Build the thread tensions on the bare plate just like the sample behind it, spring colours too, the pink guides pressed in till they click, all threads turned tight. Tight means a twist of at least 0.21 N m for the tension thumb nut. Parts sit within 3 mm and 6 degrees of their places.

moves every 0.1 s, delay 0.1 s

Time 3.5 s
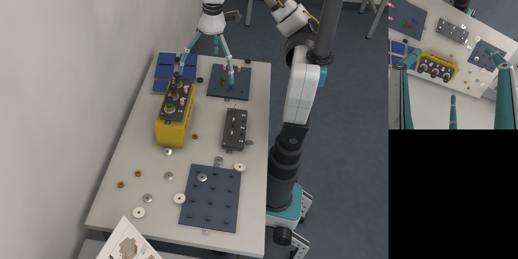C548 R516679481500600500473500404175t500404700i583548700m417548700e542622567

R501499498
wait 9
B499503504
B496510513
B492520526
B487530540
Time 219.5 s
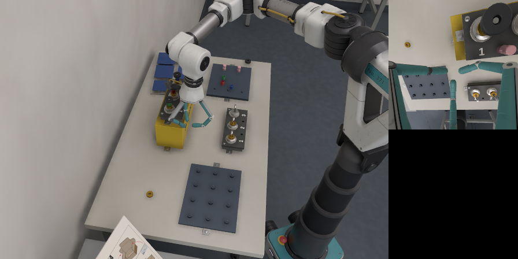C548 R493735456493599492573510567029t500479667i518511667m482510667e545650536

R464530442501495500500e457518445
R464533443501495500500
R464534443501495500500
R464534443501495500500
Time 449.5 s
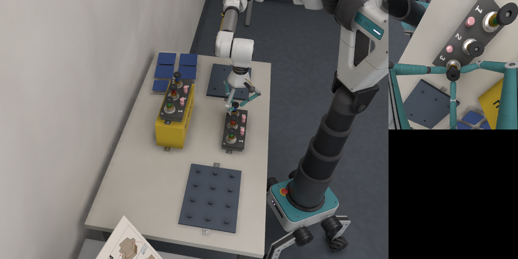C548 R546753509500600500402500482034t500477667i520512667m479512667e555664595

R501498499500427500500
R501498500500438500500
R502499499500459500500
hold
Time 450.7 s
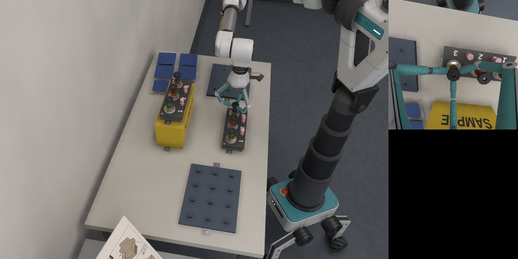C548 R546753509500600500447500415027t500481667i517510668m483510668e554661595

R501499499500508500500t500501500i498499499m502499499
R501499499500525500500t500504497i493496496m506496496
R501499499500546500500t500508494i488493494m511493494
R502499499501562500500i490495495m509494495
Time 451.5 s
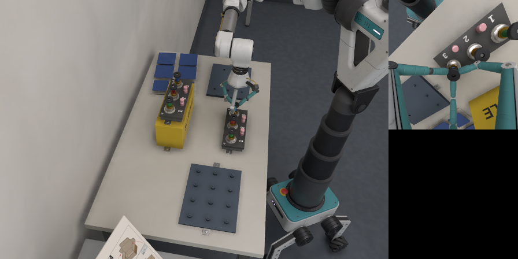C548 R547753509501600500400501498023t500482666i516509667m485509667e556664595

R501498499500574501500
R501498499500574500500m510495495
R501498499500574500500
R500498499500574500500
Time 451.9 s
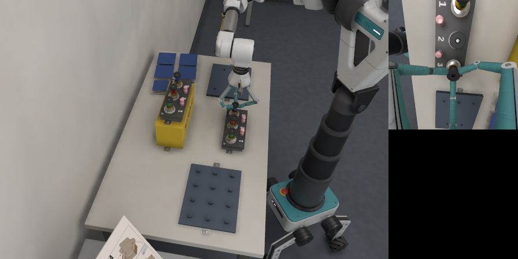C548 R547753509500600500429500571023t500482666i516509667m485509667e557666595

R500498499500574500500
R500498499500574500500
R500498500500573500500
R500498500500573500500
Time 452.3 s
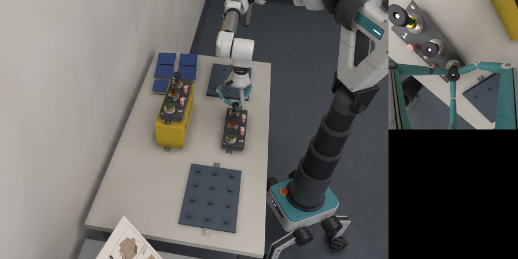C548 R547753508500600500502500600023t500482666i516509667m484509667e558669595

R500499500500573500500e504502503
R500499500500574500500
R500498500500574500500
R500498500500574499500
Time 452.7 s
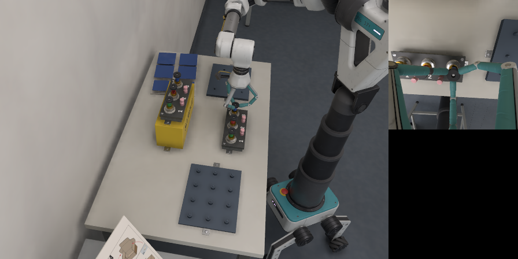C548 R547753508500600500573500568023t500482666i516509667m484509667e559670595

R501499501500574500500
R501499501500574500500
R501499501500574500500
R501499501500574500500
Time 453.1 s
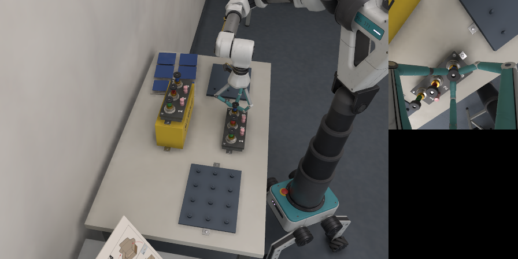C548 R546753508500600500599500484023t500483666i516509667m484509667e560673596

R501499501500574500500
R501499501500573500500e506505503
R502499501500573500500
R502499500500573500500
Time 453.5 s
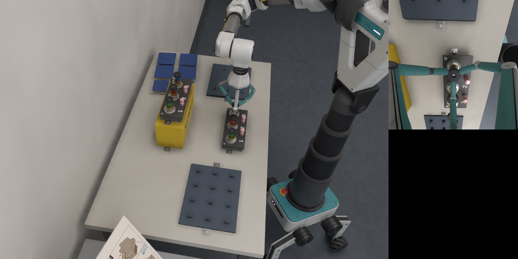C548 R546753508500600500565500424023t500483666i516509667m484509667e562676596

R502499500500570500500
R502499500500552500500
hold
R502498500500512500500
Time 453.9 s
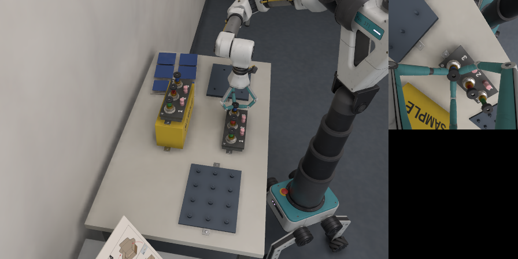C548 R546753509500600500506500400023t500483666i516509667m485509667e563678595

hold
hold
hold
R502498500500499500500t500504498i494497497m506497497
R502498500500498500500t500499500i499500500m501500500
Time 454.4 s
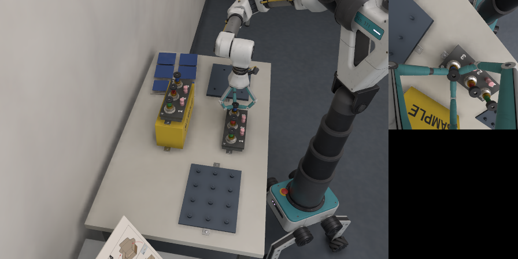C548 R546753509500600500505500400024t500483666i516509667m484509667e563679595

R502499500500496500500i501500500m499500500
R502499499500492500500t500498500i501500500m499500500
R502499499500474500500t500498500i502501500m499501500
R501499499500454500500t500497500i502501500m498501500
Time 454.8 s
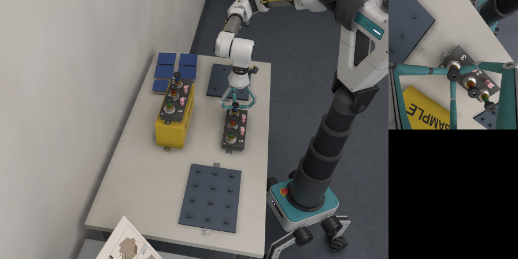C548 R547753509500600500520500402029t500480666i518511667m482510668e563678595

R501499499500438500500i503501500m498502500
R501499499500430501500t500498500i502501500e495486504
R501498499500427501500m499501500
R501498500500426500500t500499501
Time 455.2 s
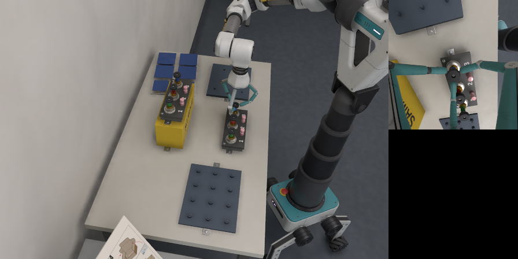C548 R546753509500600500575500434034t500478667i521512668m480512668e561675595

R502498500500426500500t500499501
R501498499500426500500
R501499499500426500500
R501499499500426500500
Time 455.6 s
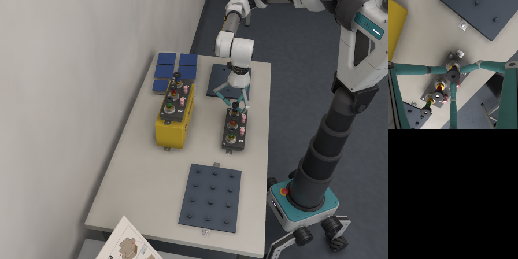C548 R546753509500600500600500509035t500477667i521512668m480512668e560673596

R501499499500427500500
R501499499500427500500
R502499499500426500500
R502499500500426500500e498488503
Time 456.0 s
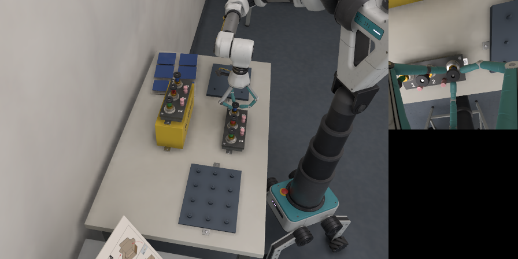C548 R546753509500600500554500584035t500477667i521512668m480512668e559671595

R502499500500426500500
R501498500500426500500
R501499499500426500500
R501499499500426500500
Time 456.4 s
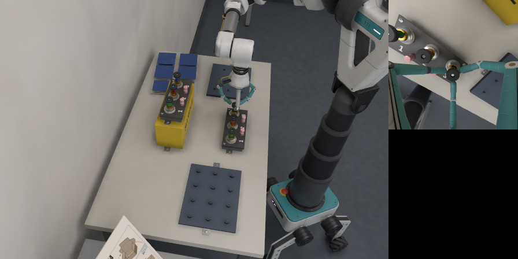C548 R546753509500600500476500597035t500477667i521512668m480512668e557668595

R501499499500426500500
R501499499500427500500
R502499499500427500500
R502499499500426500500
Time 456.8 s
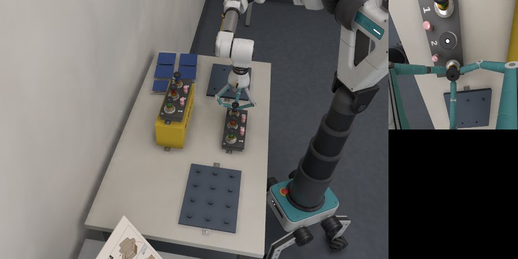C548 R546753509500600500414500550035t500477667i521512668m480512668e556666595

R501498500500426500500e498489503
R501498500500426500500
R501498500500426500500
R502499499500426500500
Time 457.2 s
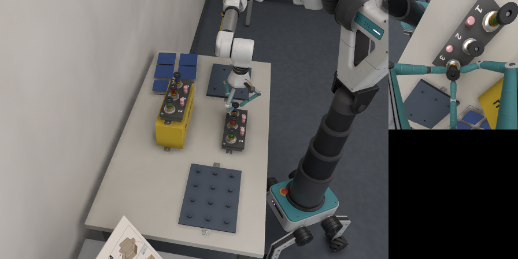C548 R546753509500600500404500472035t500477667i521512668m480512668e555663595

R502499499500426500500
R501499499500430500500
R501499500500449500500
R501499500500471500500
